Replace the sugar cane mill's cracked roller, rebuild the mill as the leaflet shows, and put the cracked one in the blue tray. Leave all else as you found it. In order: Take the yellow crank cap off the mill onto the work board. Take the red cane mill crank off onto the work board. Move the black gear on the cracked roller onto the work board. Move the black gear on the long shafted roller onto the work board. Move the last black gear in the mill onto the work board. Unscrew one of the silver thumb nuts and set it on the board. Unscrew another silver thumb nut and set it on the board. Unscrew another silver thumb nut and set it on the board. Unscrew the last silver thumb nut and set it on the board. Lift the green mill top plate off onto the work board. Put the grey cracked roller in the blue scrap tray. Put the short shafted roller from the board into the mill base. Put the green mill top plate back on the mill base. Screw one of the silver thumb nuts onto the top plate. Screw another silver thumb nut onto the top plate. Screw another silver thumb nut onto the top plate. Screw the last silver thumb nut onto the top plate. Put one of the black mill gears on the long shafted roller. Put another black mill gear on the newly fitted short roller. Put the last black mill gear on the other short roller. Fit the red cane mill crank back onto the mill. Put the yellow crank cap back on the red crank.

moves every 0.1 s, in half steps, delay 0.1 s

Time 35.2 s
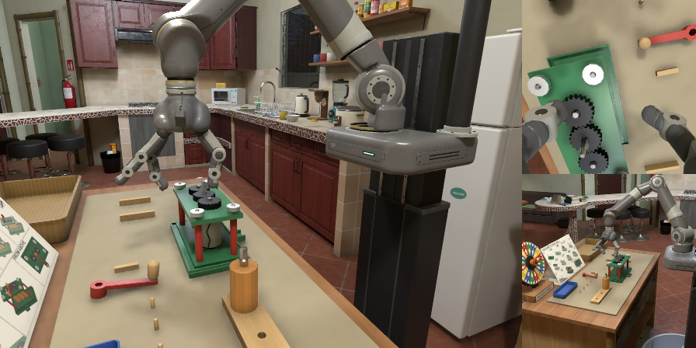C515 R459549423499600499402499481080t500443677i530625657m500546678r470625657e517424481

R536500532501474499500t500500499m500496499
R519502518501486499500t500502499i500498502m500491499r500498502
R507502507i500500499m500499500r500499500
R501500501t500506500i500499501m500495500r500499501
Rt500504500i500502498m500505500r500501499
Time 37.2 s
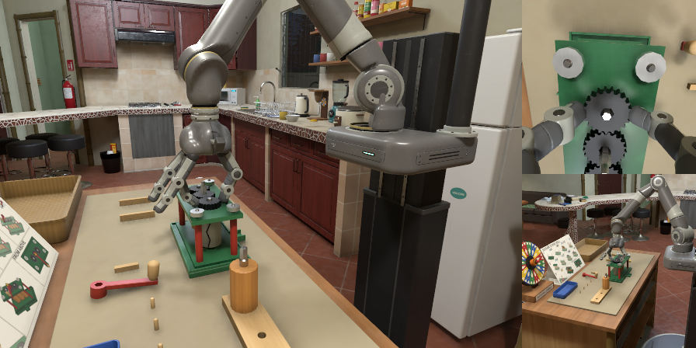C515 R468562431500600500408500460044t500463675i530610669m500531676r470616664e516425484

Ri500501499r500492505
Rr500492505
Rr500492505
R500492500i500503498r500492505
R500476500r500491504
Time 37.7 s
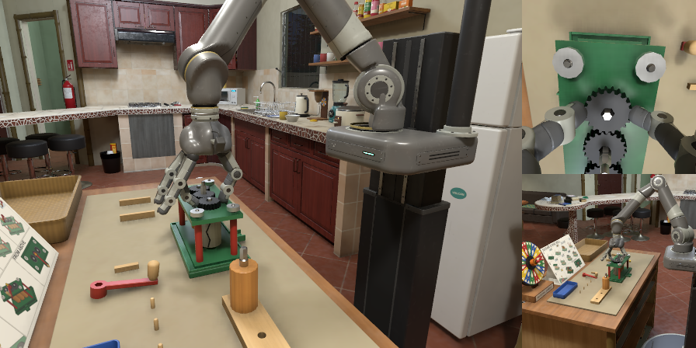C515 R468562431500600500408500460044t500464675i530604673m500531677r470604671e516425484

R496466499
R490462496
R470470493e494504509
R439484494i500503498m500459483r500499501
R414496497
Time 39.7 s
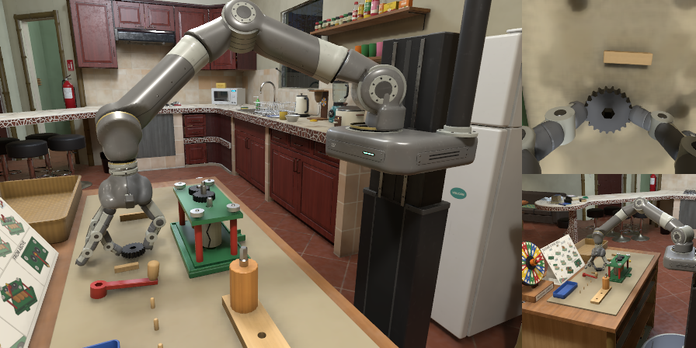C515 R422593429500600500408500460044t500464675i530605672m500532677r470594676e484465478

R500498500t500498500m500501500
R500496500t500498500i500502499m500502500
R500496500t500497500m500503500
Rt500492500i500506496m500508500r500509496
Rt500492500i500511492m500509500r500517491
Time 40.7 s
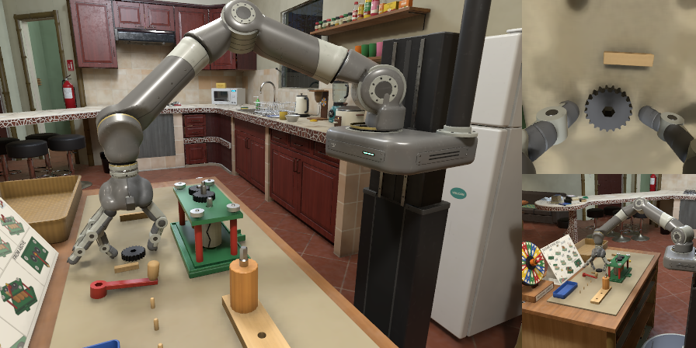C515 R422592429500600500408500460065t500455676i530622659m500543677r470619662e485465478

R500410500i500505496
R500394500i500503497r500501499
R501390501e531446511
R509392503
R518394507i500503497
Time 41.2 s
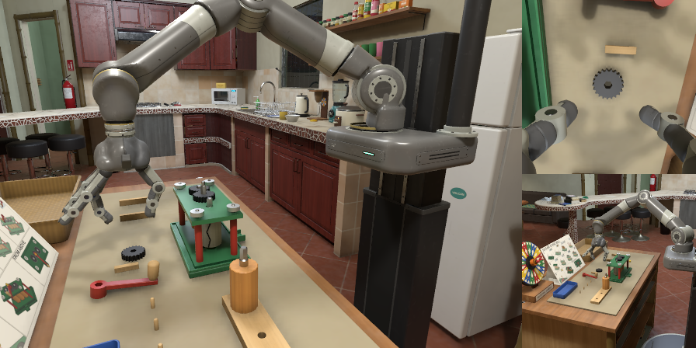C515 R422568429499600500408499460068t500453676i530623659m500544678r470624657e492451480

R541410512
R573438523
R594468532
R602488535e567442531
R602498535e567450529
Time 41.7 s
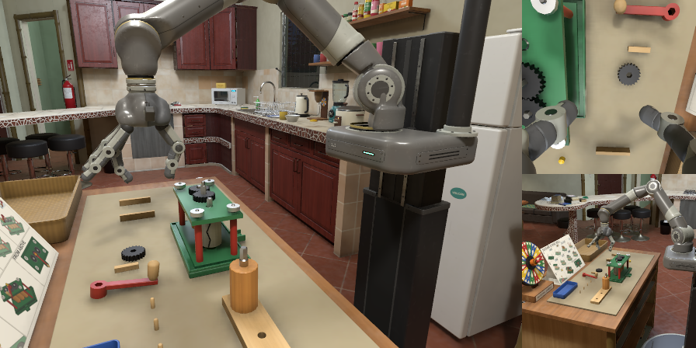C515 R436548434499600500408499460068t500453676i530622659m500544678r470624657e508432485

R600502535e568452519
R587500528e560460510
R564500520
R536502512
R513502504
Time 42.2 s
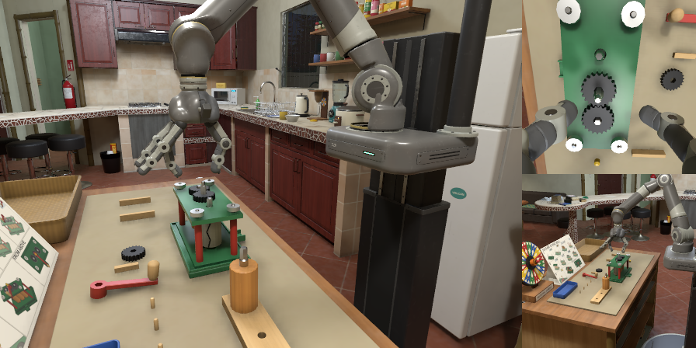C515 R461547442499600500408499460068t500453676i530622659m500544678r470624657e525420490

hold
R500500500
hold
R500512500
R500534500
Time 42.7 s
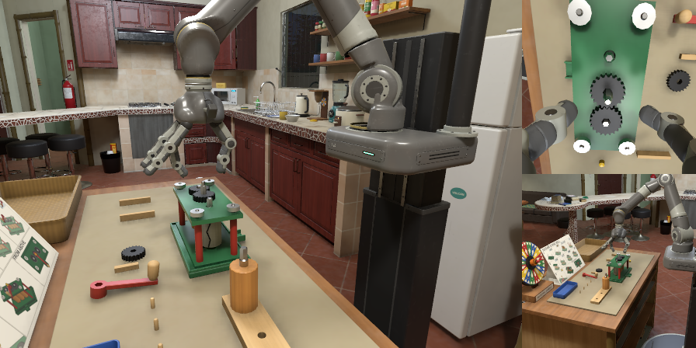C515 R463547443500600500408500460068t500453676i530622659m500544678r470624657e526419490

R500550500
R499556499
R500550500t500505500i500503498m500495500
R500538500
R500522500t500501500m500499500
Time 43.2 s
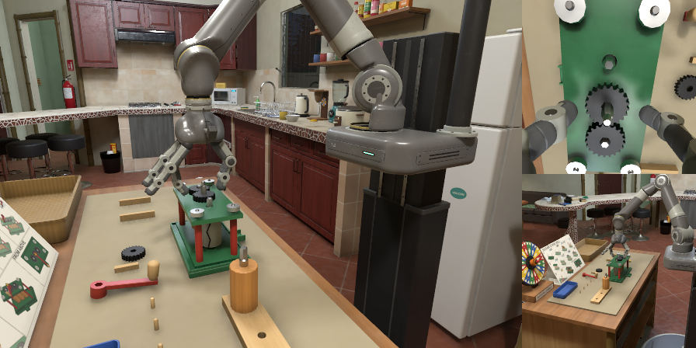C515 R462560443500600500408500460066t500454676i530623659m500543678r470624657e518424489

Rt500508499i500499501m500488498r500498502
Rt500517496i500493506m500475494r500493506
Rt500522495m500470492
Rt500527492i500492506m500465487r500492506
R500500500t500529491i500492506m500462485r500492506
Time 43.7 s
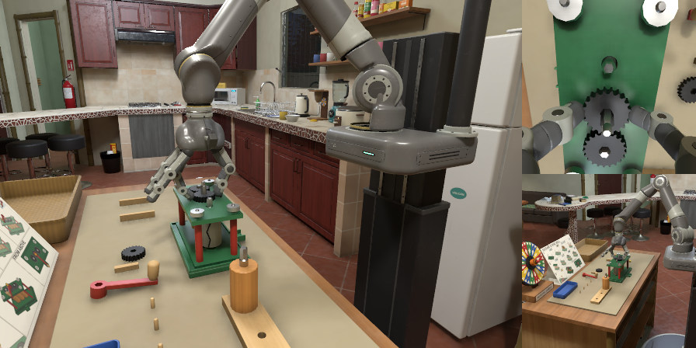C515 R462563443500600500408500460046t500462675i530619662m500531677r470619661e517425489

Rt500530491i500492506m500460484r500492506
Ri500492505r500492505
Ri500492505m500460483r500492505
Ri500492505r500492505
Ri500492505r500492505
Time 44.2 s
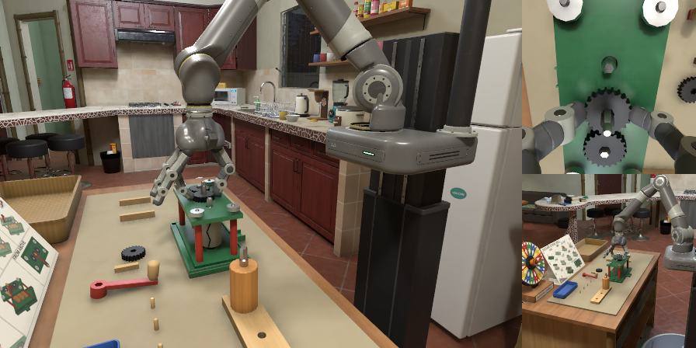C515 R462563443500600500408500460044t500464675i530607670m500531677r470608670e517425489

R500492500i500493504r500492504
R500476500
R500464500
R500460500i500498501m500459483r500496502e523486508
R500458500
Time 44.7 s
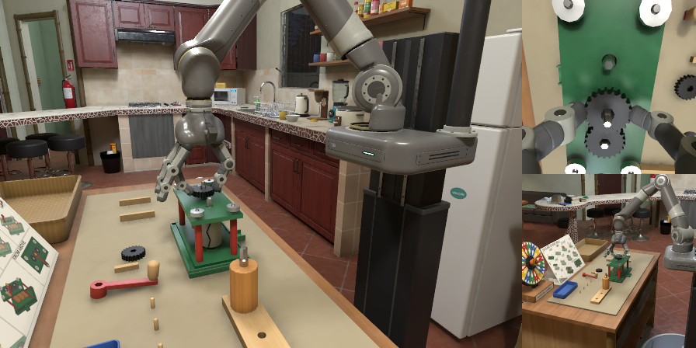C515 R462558443500600500408500460044t500464675i530599675m500532677r470598675e520423489

R499458501
R489464497
R467474493
R439486494
R412496499
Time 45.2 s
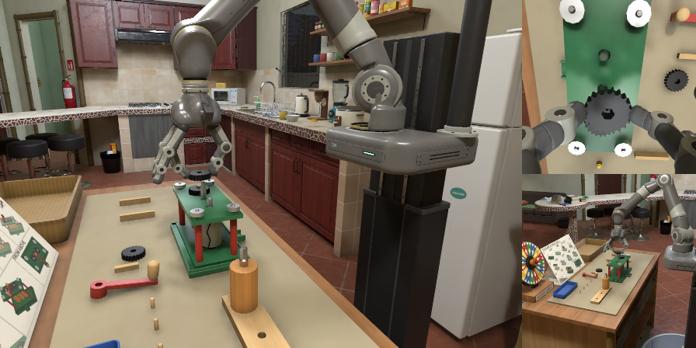C515 R459548442500600500408500460044t500464675i530598675m500532677r470594677e523421490

R397500503
R393500505e434554503
R393504505
R393516505
R407540504
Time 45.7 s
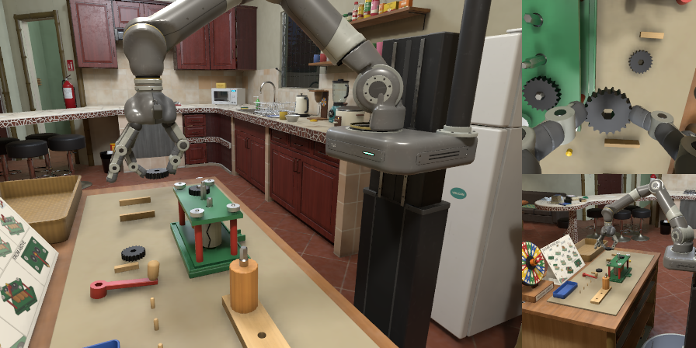C515 R432548443501600500408501460044t500464675i530598675m500532677r470594677e506434490

R431568503
R456590502
R480602500e460560501
R496606499
R501606499
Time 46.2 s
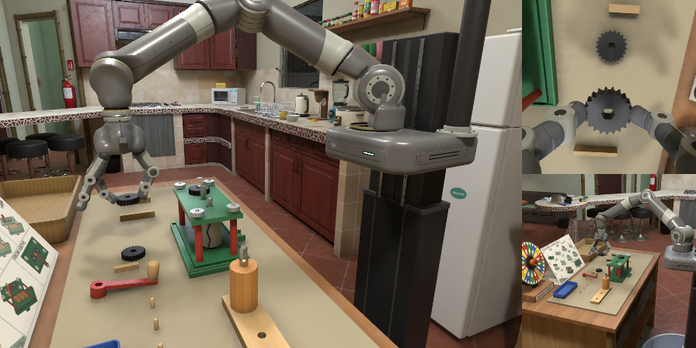C515 R415568443501600500408501460044t500464675i530598675m500532677r470594677e491453486

R501594499
R503574500
R503550500
R501534501
R500522500t500514496m500478493
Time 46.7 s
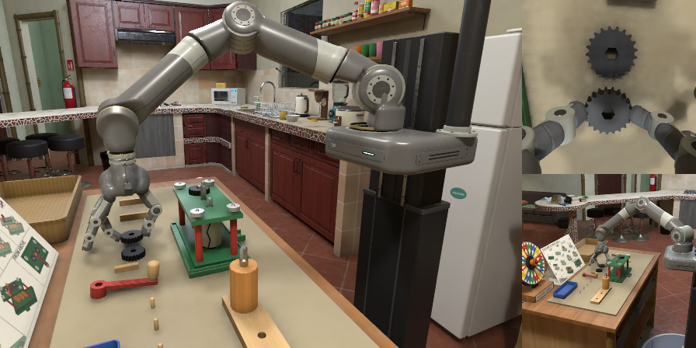C515 R415591443500600500408501460044t500464675i530598675m500532677r470594677e485465485

Rt500501500m500499500
R500496500t500499500m500501500
R500496500t500498500m500502500
R500496500t500497500m500503500
Rt500492500i500508496m500508500r500509496
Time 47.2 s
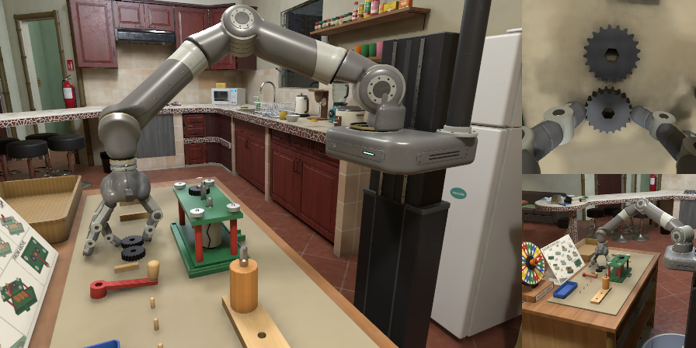C515 R415594443500600500408500460049t500462676i530598675m500534677r470594677e484467485

Rt500491500i500516491m500509500r500517491
Rt500494500i500516490r500517490
Ri500511492r500515490
R500486500t500499500i500505496r500513490
R500464500i500507495r500512491
